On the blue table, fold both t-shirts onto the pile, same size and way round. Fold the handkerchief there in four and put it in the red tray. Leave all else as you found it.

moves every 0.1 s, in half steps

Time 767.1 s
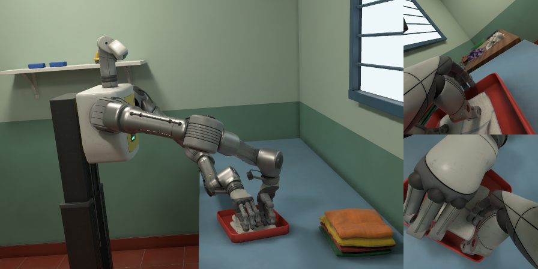C513 R550662584511588454483547586043t514521634i525580635m507580635r489581631e495565534 L529663577516586452477550583043t514479634i525420635m506419635r488419632e486622704

R498498498 L498498496
L498498498
Lt500501500
hold
hold
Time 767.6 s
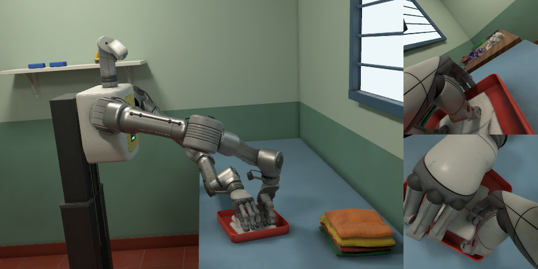C513 R550662583511588454483547586043t514521634i525580635m507580635r489581631e495565533 L529663577516586452477550583043t514479634i525420635m506419635r488419632e486622703

R500488500502502500500 L498490500502500500500
R500478496506502500500t500499500m500501500r500501500 L498478498504500500500
R500468492508500502500t499497500i500503500m500503500r500503500 L500470494508500500500
R501460486510500503500 L498470494512500501500
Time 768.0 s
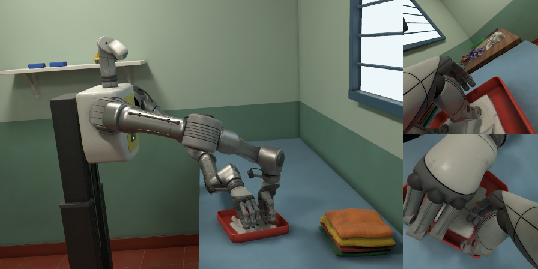C513 R551659582510590457483544588044t514521634i525581635m507581635r489582631e494564531 L529660576516588455476547585044t514479634i525420635m506419635r488419632e489618703

R507452480512502503500 L498472494514500503500
R510452473512502503500r500501500e489478483 L500478496518500503500e547434483
R512452469512500503500 L500482496520500503500e547428479
R514452465512500503500t500499500m500501500r500501500 L500486498520500505500e540434474
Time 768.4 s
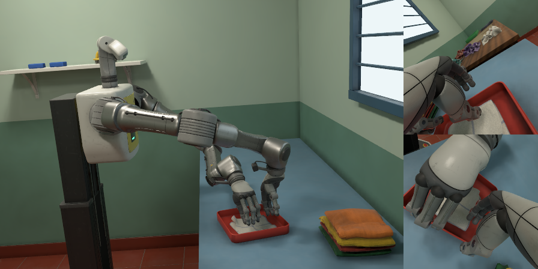C513 R553649577508593465482536592049t513518634i525583635m507583636r489584631e491559527 L529656575514593466475536590044t514479634i525420635m506419635r488419632e497607700

R514452465510504503500t499496500i500504500m500504500r500504500 L500488496518502505500
R512452465510508503500t499495500i500505500m500505500r500505500 L502490494516502503500
R510452465510510501500 L504490494516500503500
R510454465510510501500 L506492494516500503500
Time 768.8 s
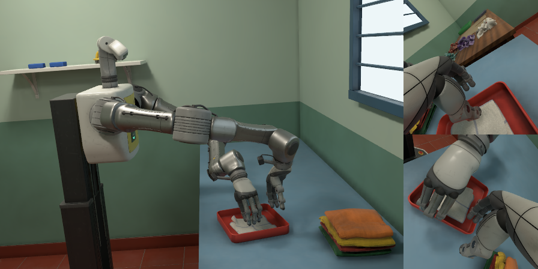C513 R556640569505596473486528595057t513514634i525588635m507588636r489588631e487555522 L530655574511597478475524594044t514480634i525420635m506419635r488419632e503595694

R510454461510510503500i500501500 L508494494516500503500
R510456463510510503500 L510494495516500503500
R510458461510512501500t499496500i500504500m500504500r500504500 L510494497516500503500
R508460460510514501500t499495500i500505500m500505500r500505500e492490492 L510494497516500503500
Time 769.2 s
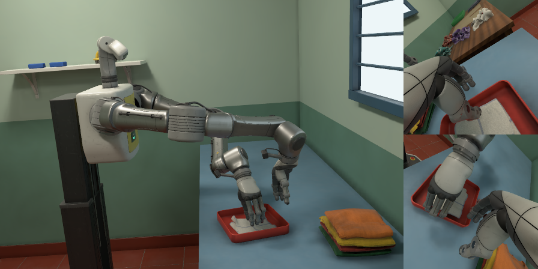C513 R559631561502598480493520598060t512513634i525589635m507589636r489590631e484553518 L533654573508599490474512596044t514479634i525420635m506419635r488419632e506585687

R506460458510516501500e490486491 L510496497518500503500
R506460458510518501500 L508498494520500503500
R507460456510520499500r500501500 L510500497520498503500
R505464456510520499500 L510502497518500503500
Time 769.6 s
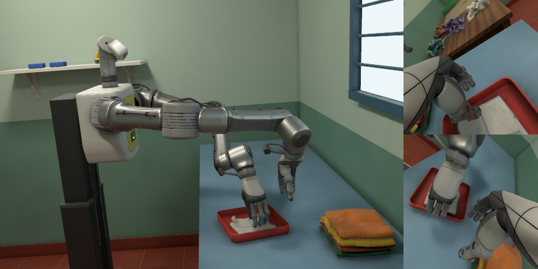C513 R561623552500599488506512599068t512509634i525593635m507593635r489594631e480550515 L535654572505600503474498597044t514480634i525420635m506419635r488419632e506576677

R504468460508518498500 L512502499518500503500
R504472466508514500500 L510502499516500503500
R502478474506510500500 L504500498510500503500
R499484482504508500500 L502500500506500500500e490494473
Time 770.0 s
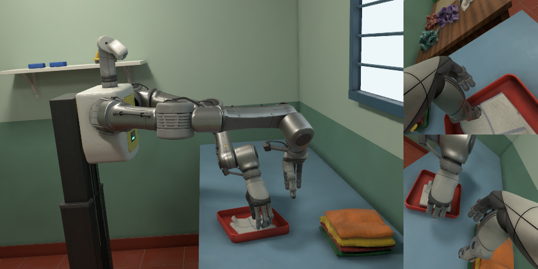C513 R562618544499600494517506598068t512509634i525593635m507593635r489594631e477549512 L538655572502599514474487596044t514480634i525420635m506419635r488419632e504572669

R498490494 L500498502504500500500
hold
hold
L498498504
hold
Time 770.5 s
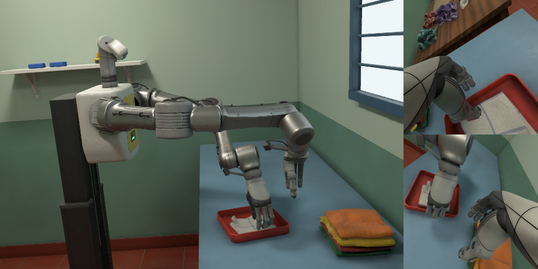C513 R562617543499600495519505598068t512509634i525593635m507593635r489594631e476549512 L538655572502599516474485596044t514480634i525420635m506419635r488419632e504571667

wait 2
L498500502
L500504502
L502508504
L502508504
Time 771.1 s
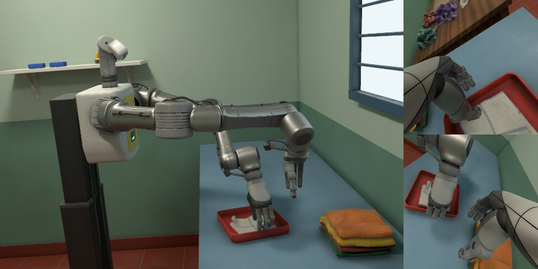C513 R562617543499600495519505598068t512509634i525593635m507593635r489594631e476549512 L539657572502599516474485596044t514480634i525420635m506419635r488419632e503572667

L500508504
L500508504
L500510504500498498500
L500510504
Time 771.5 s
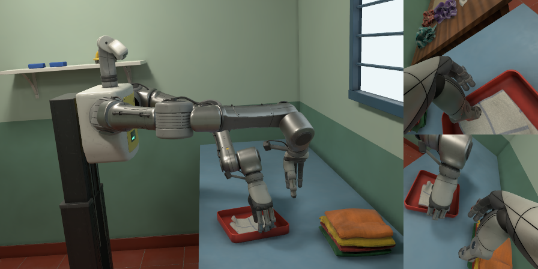C513 R562617543499600495519505598068t512509634i525593635m507593635r489594631e476549512 L539659572502599516474485595044t514480634i525420635m506419635r488419632e503574666

L498508506
L498508506500500500500
L498508506
L496508504
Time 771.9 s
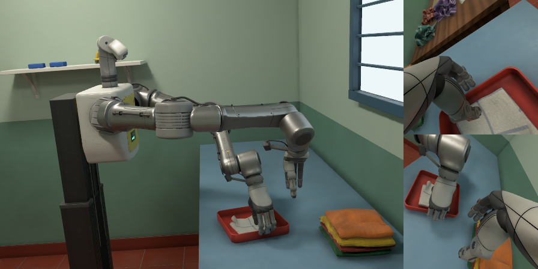C513 R562617543499600495519505598068t512509634i525593635m507593635r489594631e476549512 L539662573502599516474485595044t514480634i525420635m506419635r488419632e502576666

L496508504
L496508508
L495506512
L495502514
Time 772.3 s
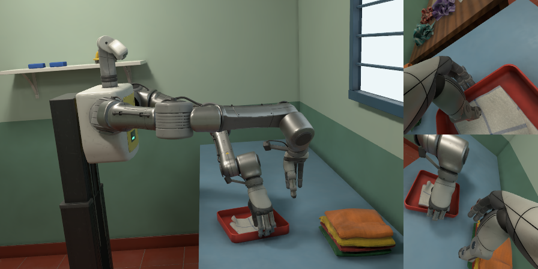C513 R562617543499600495519505598068t512509634i525593635m507593635r489594631e476549512 L539664574502599516474485595044t514480634i525420635m506419635r488419632e502577667

L493498514
L493498516
L493498516
L493498514
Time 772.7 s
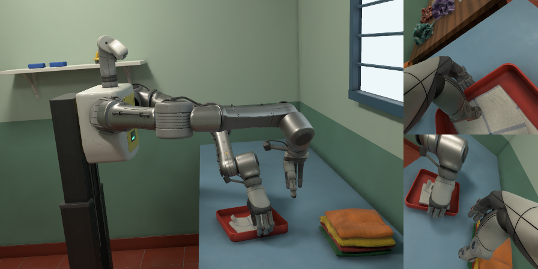C513 R562617543499600495519505598068t512509634i525593635m507593635r489594631e476549512 L538664576502599516474485595044t514480634i525420635m506419635r488419632e503577670

L493496514
L493496514
L493498514
L493498512
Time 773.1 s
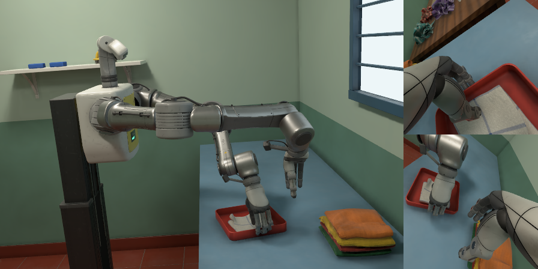C513 R562617543499600495519505598068t512509634i525593635m507593635r489594631e476549512 L537664578502599516474485595044t514480634i525420635m506419635r488419632e505576673

L495496510
L496498508
hold
hold
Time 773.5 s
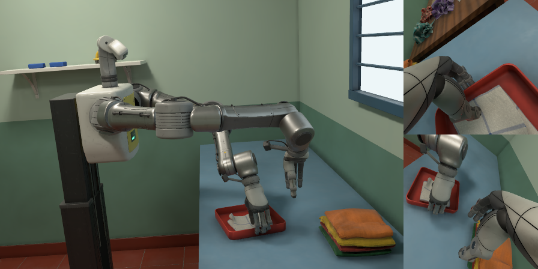C513 R562617543499600495519505598068t512509634i525593635m507593635r489594631e476549512 L537664580502599516474485595044t514480634i525420635m506419635r488419632e505576674

L498496502
L498490500
L498484500t500498500i500501500m500502500r500502500e501486490
L496474500t500496500m500501500
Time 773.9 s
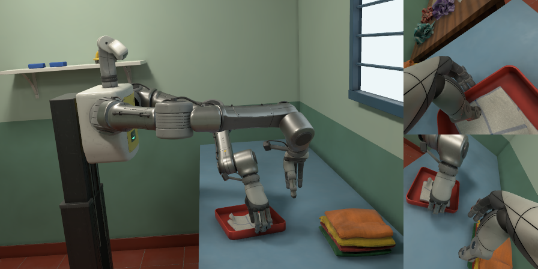C513 R562617543499600495519505598068t512509634i525593635m507593635r489594631e476549512 L537662579502599516474485595043t514479634i525420635m506420635r488420632e505575674

L496468502498502500500t501489498i500506499m500503499r500506500
L494464506496500500500t500498500i500502500m500502500r500503500
L491466510494500500500t500497500i500504500m500505500r500504500
L489478517492500500500i500503501
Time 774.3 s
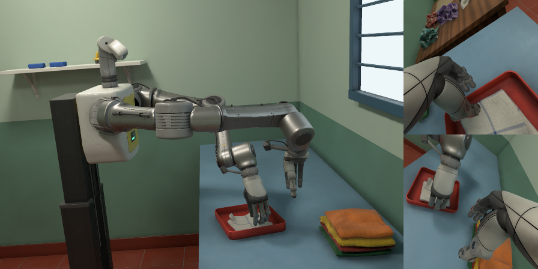C513 R562617543499600495519505598068t512509634i525593635m507593635r489594631e476549512 L536655580503599513474488596034t515474634i525424635m506424635r488424632e507570677

L486490527492500500500t500495499i500503500m500501500
L486498539492500500500t502480494i499511497m500505498
L483498549492500498500t500499500i500502500m500503500r500502500
L481498551492500498500t499502501m500500501r500504500
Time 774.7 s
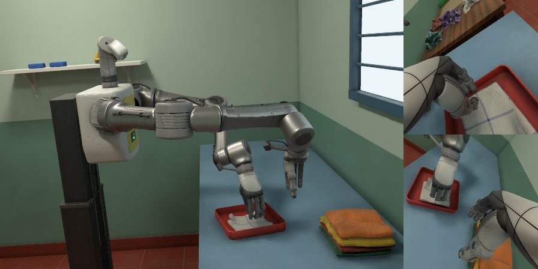C513 R562617543499600495519505598068t512509634i525593635m507593635r489594631e476549512 L533655588504600507474495596018t516464632i524431634m506428634r488426632e509572689

L481498549492500500500t499498500i500503500m500502500r500503500
L483502547t499504501i501500500m500500501
L485506545496500500500t500499500i500502500m500502500
L485510543496500500500t500492498i500505499m500504499
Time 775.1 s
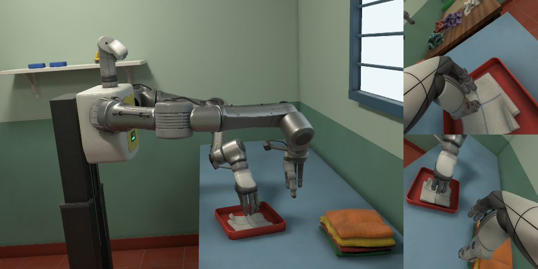C513 R562617543499600495519505598068t512509634i525593635m507593635r489594631e476549512 L530656597505600503474499596022t516467633i525431635m506428635r488428632e510576702

L488514541496500500500t500501500i500499500m500501499e496516542
L486518537496500500500t499504501m500501500e494518536
L484520531496500500500i500495501m500499501
L485522521
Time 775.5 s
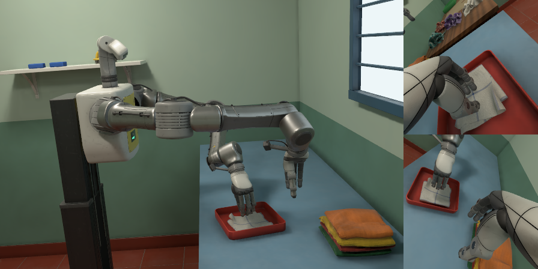C513 R562617543499600495519505598068t512509634i525593635m507593635r489594631e476549512 L528660604506600500473502596023t515469634i525430635m506430635r488428632e508581711

L485522515
L485518509
L490514507
L494506504
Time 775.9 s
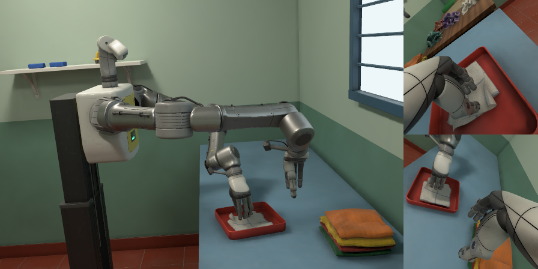C513 R562617543499600495519505598068t512509634i525593635m507593635r489594631e476549512 L526663605506600500473502596024t515469634i525429635m506430635r488428632e506585713

hold
hold
L496500502
L494500502
L492500502
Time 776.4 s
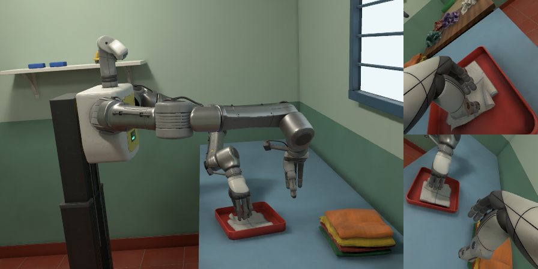C513 R562617543499600495519505598068t512509634i525593635m507593635r489594631e476549512 L525664605505600500473502596024t515469634i525429635m506430635r488428632e506586713

L490502499
L488502499
L488502499498502500500
L488502499
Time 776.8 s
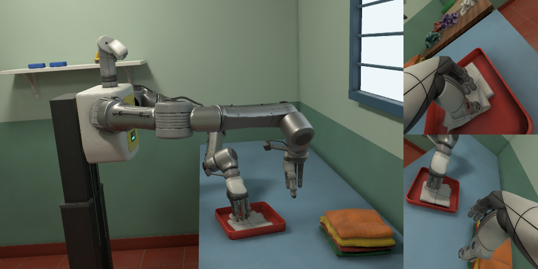C513 R562617543499600495519505598068t512509634i525593635m507593635r489594631e476549512 L523665605505600499474502597024t515469634i525429635m506430635r488428632e506587713

L488502499
L486500499
L486500499
L486500499
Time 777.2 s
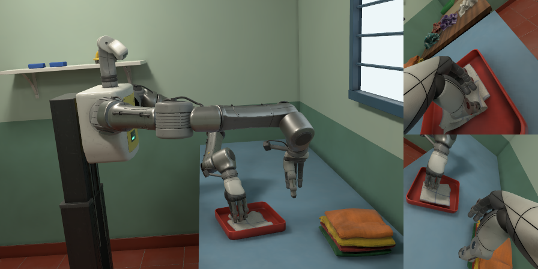C513 R562617543499600495519505598068t512509634i525593635m507593635r489594631e476549512 L521665604505600499474502597024t515469634i525429635m506430635r488428632e505589714

L486498499
L486498499
L486498499
L486498499
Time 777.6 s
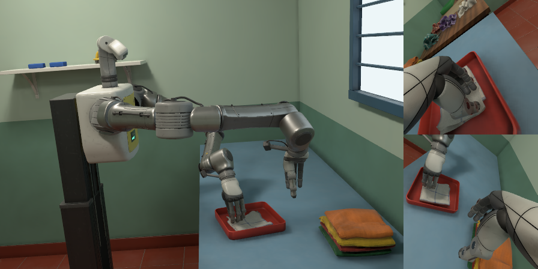C513 R562617543499600495519505598068t512509634i525593635m507593635r489594631e476549512 L518665604505600499474502597024t515469634i525429635m506430635r488428632e505590714

L486500499
L486500499
L486500499
L486500499
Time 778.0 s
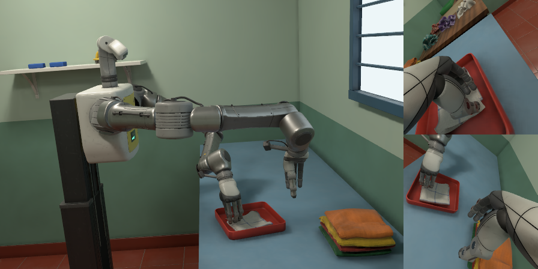C513 R562617543499600495519505598068t512509634i525593635m507593635r489594631e476549512 L516666603505600499474502597024t515469634i525429635m506430635r488428632e504592713

L488500499
L490500501
L494498502
hold
hold
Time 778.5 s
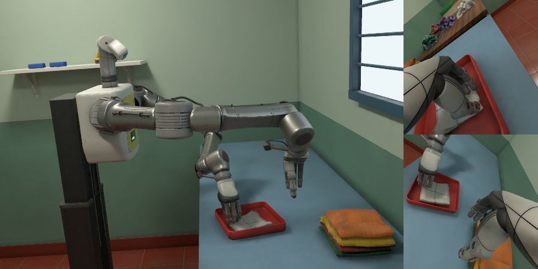C513 R562617543499600495519505598068t512509634i525593635m507593635r489594631e476549512 L514666603505600499474502597024t515469634i525429635m506430635r488428632e504593713

hold
L498492502
L498484502t500502500i500498500m500498500r500498500
L500474502500498498500t499505500i500494500m500494500r500495500
L500468502t499506500r500495500
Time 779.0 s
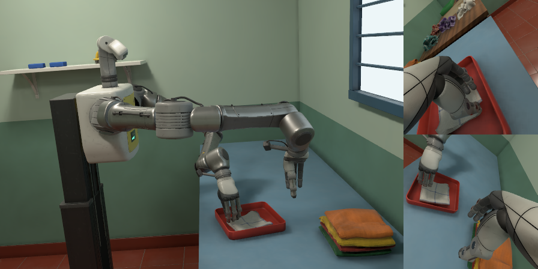C513 R562617543499600495519505598068t512509634i525593635m507593635r489594631e476549512 L514663603506600499474502596028t515471634i525427635m506428635r488427632e504591714

L500460508t499504500r500496500e514464503
L501456512
L501454518
L499456522t500502500i500499500m500498500r500498500
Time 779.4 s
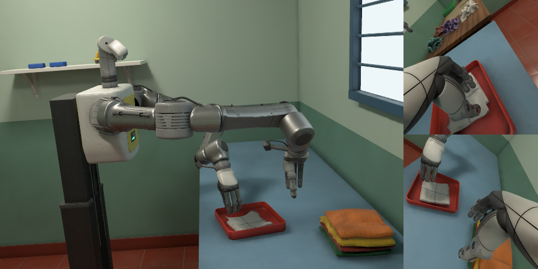C513 R562617543499600495519505598068t512509634i525593635m507593635r489594631e476549512 L515654605506600499474503596035t514475634i525423635m506424635r488423632e507584716

L499458524t499505500i500495500m500495500r500495500
L499458524t499507500i500493500m500493500r500493500
L498462528
L498464530
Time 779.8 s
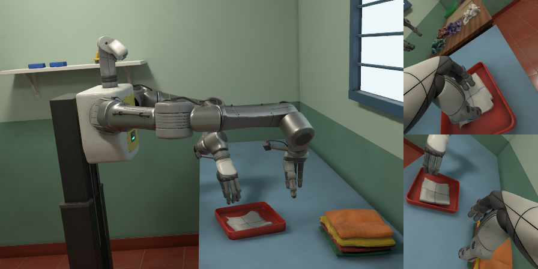C513 R562617543499600495519505598068t512509634i525593635m507593635r489594631e476549512 L515646610506600499473503596048t513481634i525417635m506417635r488416632e507577722

L496468530
L496472528
L497480522
L497486516
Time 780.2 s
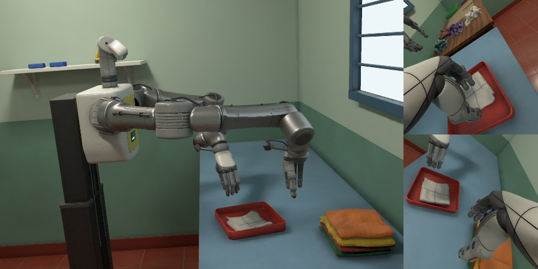C513 R562617543499600495519505598068t512509634i525593635m507593635r489594631e476549512 L515640615506600499473503596050t513482634i525416635m506416635r488416632e507573727

L498492508
hold
hold
hold
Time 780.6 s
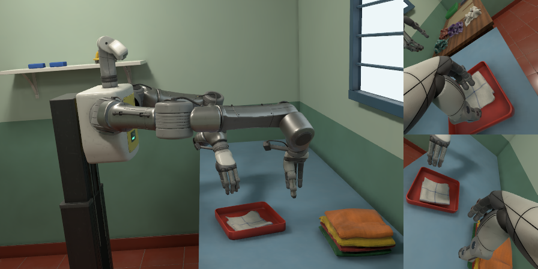C513 R562617543499600495519505598068t512509634i525593635m507593635r489594631e476549512 L515640616506600499474502596050t513482634i525416635m506416635r488416632e507572728

R494496504500502498500t499496499i500505500m500505500r500504500 L495492510500498502500t499503500i500497500m500497500r500497500
R490494503502506498500t499492499i500508500m500508500r500508500 L493486518500494502500t499507500i500493500m500493500r500493500
R486492505502510498500t498490500i500510500m500510500r500510500 L489478523500490502500t498510500i500490500m500490500r500490500
R482492507502512500500t499493500i500506500 L486472531500488502500t498511500i500489500m500489500r500489500
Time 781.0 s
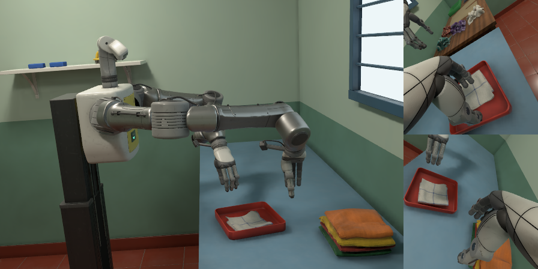C513 R561616544500600496524504597086t510500634i525602635m507602636r489603632e474548510 L513636619505600499469502595065t512490634i525408635m506408635r488408632e507571731

R475490509504514498500r500503500 L486468539500484504500t499509500i500491500m500491500r500491500
R471490510504514498500 L483466543500482506500i500495500e492476534
R467490510504516498500e469484482 L483466545502482506500e490476535
R467492510504516498500t500498500i500502500m500502500r500502500e469482482 L485468545502482504500i500499500m500499500e490480535
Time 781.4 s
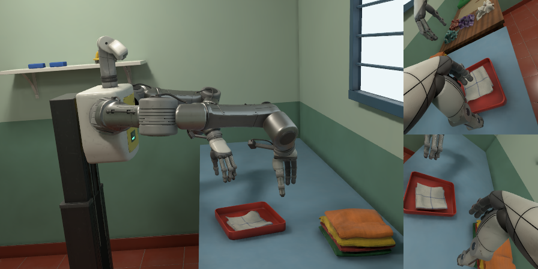C513 R555615545500600499535501594089t510499634i525603635m507604636r489604632e467545505 L510629628501600500456501590079t511497634i525402635m506401635r488401632e504567739

R465490510504518498500t499494500i500506500m500506500r500506500 L485474545502482504500t499504500i500496500m500496500r500496500e488482537
R463490510502518500500t499492499i500508500m500509500r500509500 L485474547500482502500t499507500i500492500m500492500r500493500
R463490510500520500500 L485474547500482500500t498510500i500490500m500490500r500490500
R461492512500520500500i500503499 L485476547500484500500t498510499i500491500m500489500r500490499
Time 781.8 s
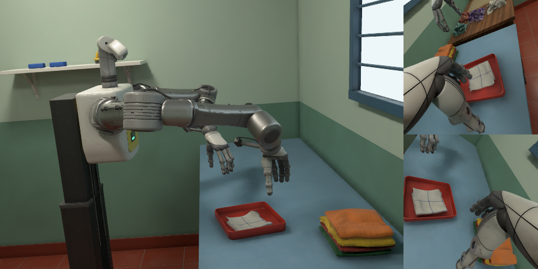C513 R548613547500600500547500588104t509491633i525612635m507613636r488613632e458540501 L507624638500600499445501583097t509506634i525392635m506393636r488392632e501565747

R459492510500520500500i500501500 L485480549502484500500i500494500m500493500
R459492510500520500500 L487480547502484500500
R465492510502516500500 L490484535500486500500e491458521
R473496508502510500500 L492488526500490500500e499432510
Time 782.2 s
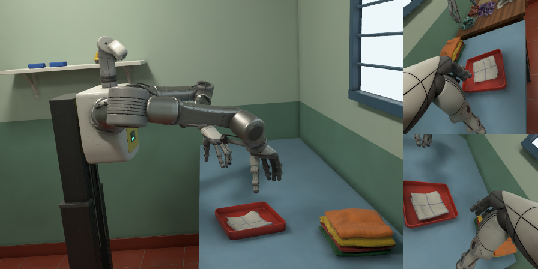C513 R540612549500600500559500581104t509490633i525612635m507613636r488613632e449537498 L505621646500600500436501577104t509510633i525390636m506387636r488387631e497561754

R480496505500508500500 L493492512500494500500e509378483
R480496505500508500500 L493492512500494500500e509318452
R472496504500512500500 L494490532502490502500e491296443
R460494506500516500500 L491484548502486502500e473316442
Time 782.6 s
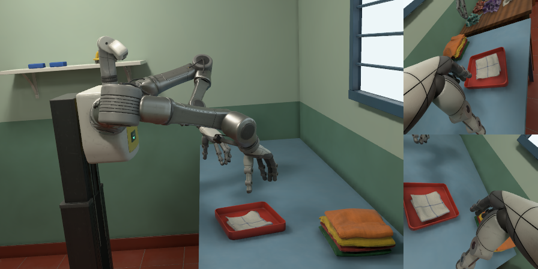C513 R536612549500600500565500576104t509490633i525612635m507613636r488613632e444535496 L504619651500600500431500573104t509510633i525390636m506387636r488387631e498528747

R453490509500518500500 L487484551500484502500e468346440
R455492513500516500500 L487488547500486502500e470380440
R463494512500514500500 L492492540502488502500e475416448
R473498508500510500500 L498496528502490502500e484450467
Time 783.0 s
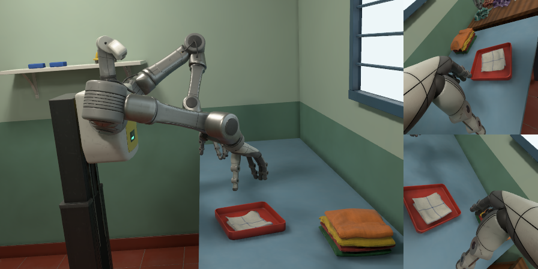C513 R527610551500600500573500568104t509490633i525612635m507613636r488613632e436532495 L502617659500600499424501566104t509510633i525390636m506387636r488387631e491503737

R482498505500506500500 L499500516e491476481
R490498503 L500500508502498500500e496490492
Le500498496
hold
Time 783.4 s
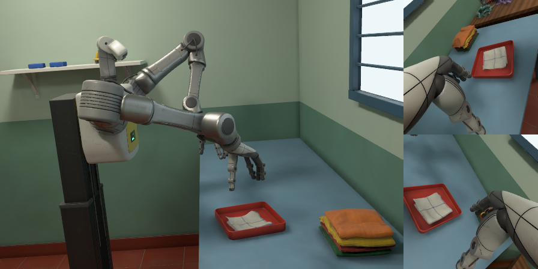C513 R526610551500600500574500567104t509490633i525612635m507613636r488613632e434532494 L502617661500600500423500564104t509510633i525390636m506387636r488387631e490500735

hold
hold
hold
hold
